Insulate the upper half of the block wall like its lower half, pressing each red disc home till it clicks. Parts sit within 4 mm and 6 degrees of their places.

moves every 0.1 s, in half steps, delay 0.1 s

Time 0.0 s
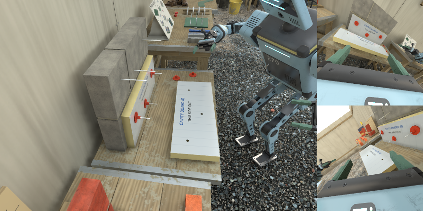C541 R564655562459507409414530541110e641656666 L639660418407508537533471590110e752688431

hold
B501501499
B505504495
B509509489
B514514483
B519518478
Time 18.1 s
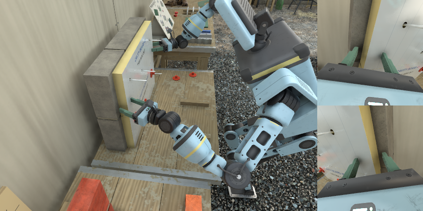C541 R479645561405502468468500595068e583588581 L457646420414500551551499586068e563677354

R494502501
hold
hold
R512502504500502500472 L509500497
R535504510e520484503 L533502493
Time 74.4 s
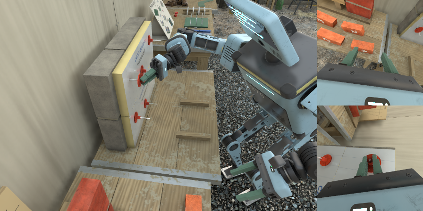C541 R475624431429525434496405469015e531622542 L550646325421562504505500600068e660648310

R456500507e497502493
R467500507e497500493
R475498506e499498496
R477500504e497500493
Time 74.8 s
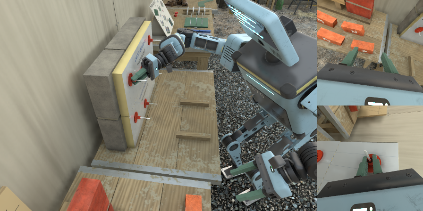C541 R467624432429525434496405469015e530622541 L550646325421562504505500600068e660648310

R468500507e497500493
R462500508e497502493
R460500510
hold
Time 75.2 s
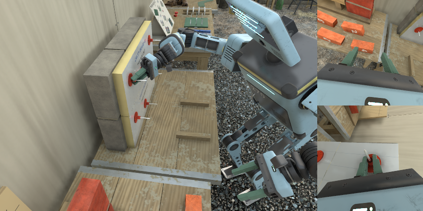C541 R466624432431525432496405469015e530622541 L551646325421561504505500600068e660648310

hold
hold
R479498505
R493498503500506502525
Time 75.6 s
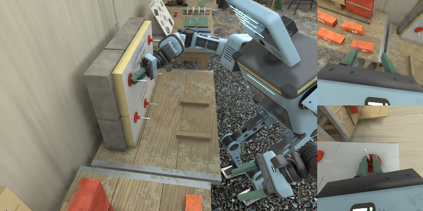C541 R466624432431526432496405469015e530622541 L551646325421561504505500600068e660648310

R496498501
R495504503
hold
R498500502500502502530
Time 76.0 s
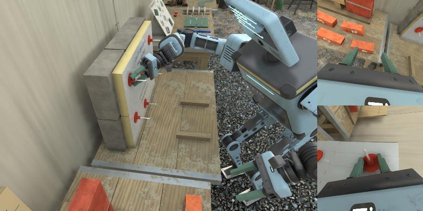C541 R466624432430525433496405469040e530622541 L550646325421562504505500600068e660648310

R511498508
R528494517
R554488529
R573484538e525496547
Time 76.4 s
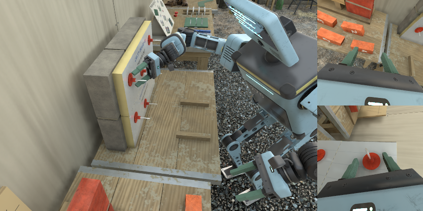C541 R470623435429524434496405469070e531622543 L550646325421562504505500600068e660648310

R585486536e527502549
R591492529e524500538
R586496520502500498500e519498531
R577498512
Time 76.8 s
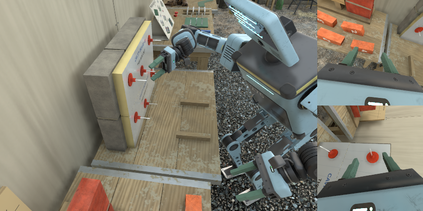C541 R489620442429524434496405469070e537621553 L550647325421562504505500600068e660648310

R556500507
R534502503
R516500501
hold
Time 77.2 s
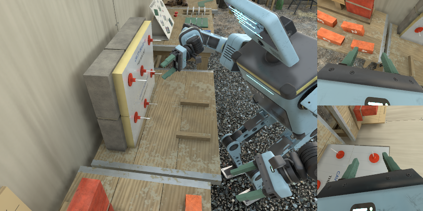C541 R499620444429525434496405469070e539620556 L550646325421562504505500600068e660648310

R500500500
hold
hold
hold
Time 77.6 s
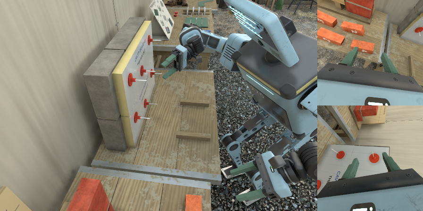C541 R499620444429525434496405469070e539620556 L550646325421562504505500600068e660648310

hold
hold
hold
hold
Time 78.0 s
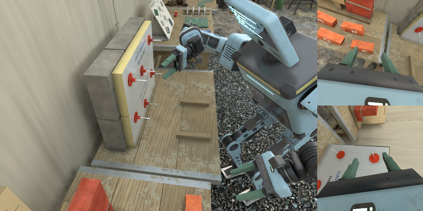C541 R499620444429525434496405469070e539620556 L550646325421562504505500600068e660648310

done
